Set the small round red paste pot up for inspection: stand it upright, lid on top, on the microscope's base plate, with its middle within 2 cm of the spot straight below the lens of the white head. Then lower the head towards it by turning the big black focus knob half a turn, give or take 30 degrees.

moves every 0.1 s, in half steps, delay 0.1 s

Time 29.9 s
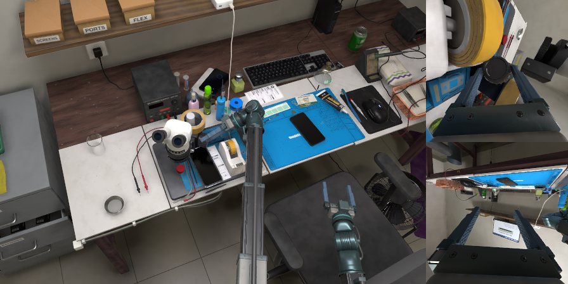C559 R629802389513526596401500513080e621785303 L503817442418549469471419449075e553785436

hold
hold
L502496499508498503500
L506496498518496506500
L507496497525496509500
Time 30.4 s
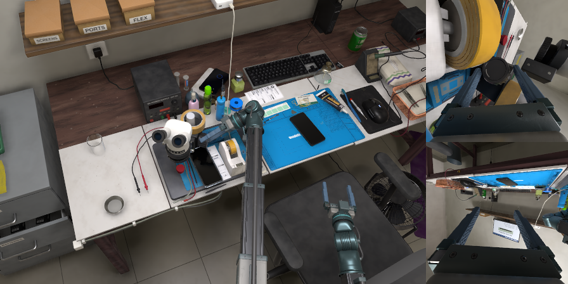C559 R629802389513526596401500513080e621785303 L503817442418549470472421446075e554785435

L508496499530496509500
L504496498534496510500
L502496499536496509500
L501496497533496508500
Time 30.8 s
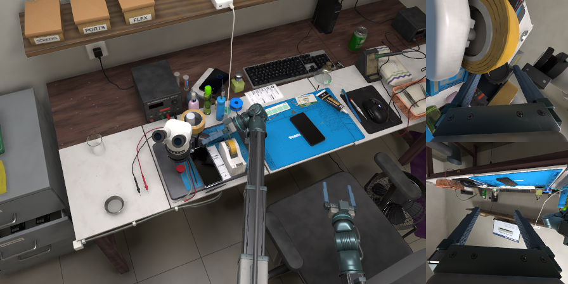C559 R630802389513526596401500513080e621785303 L504817442416549479479433429075e556785429

L502496499535496507500
L500496500535496507500
L499496498535496505500
L501498497536496503500
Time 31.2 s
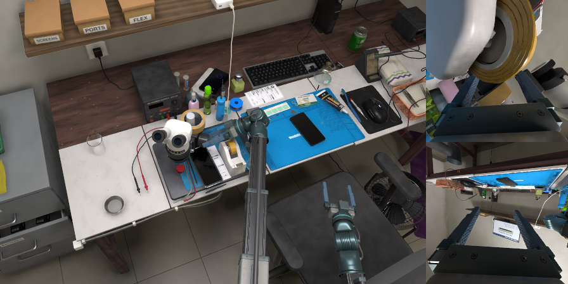C559 R629802389513526596401500513080e621785303 L504817443414549489484452414075e557785424

L502498499536498503500
L502496499536498503500
L499496498535498501500
L499496498534498499500
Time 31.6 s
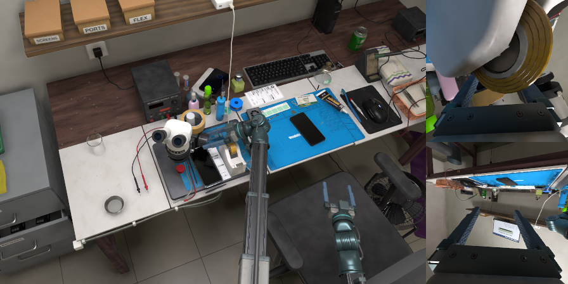C559 R629802389513526596401500513080e621785303 L504817443413549500486476404075e557785417

L499496498536498498500
L502496499536496498500
L502496499533498497500
L500496500526498496500
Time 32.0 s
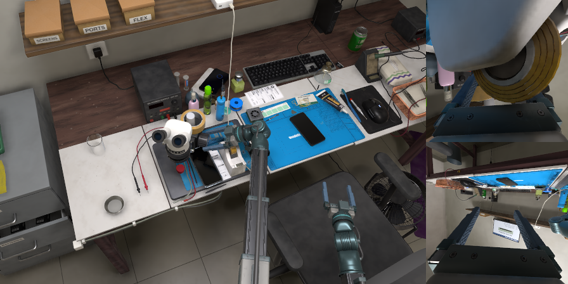C559 R629802389513526596401500513080e621785303 L504817443414549511488502401075e557785410

L499496498518498497500
L499496498510500498500
hold
hold
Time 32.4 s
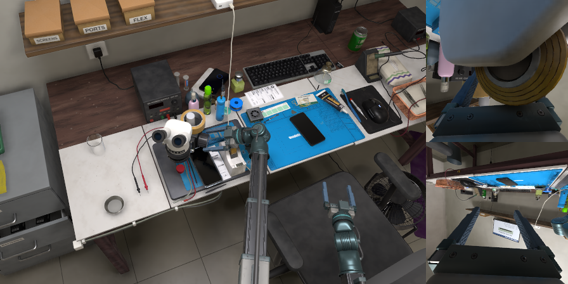C559 R629802389513526596401500513080e621785303 L504817443415549516489514402075e556785407

hold
hold
L501496497500500500497
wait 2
L501496497500500500497
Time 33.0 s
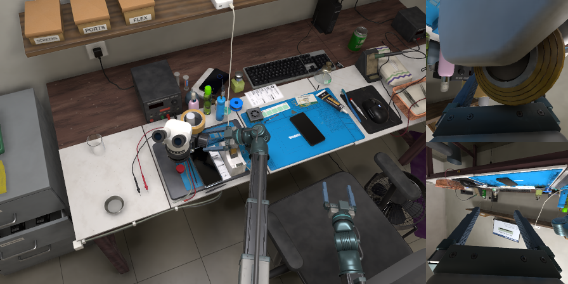C559 R629802389513526596401500513080e621785303 L504817443415549516489514402072e556785407

hold
L499496498500500500497
hold
L499496498500500500497
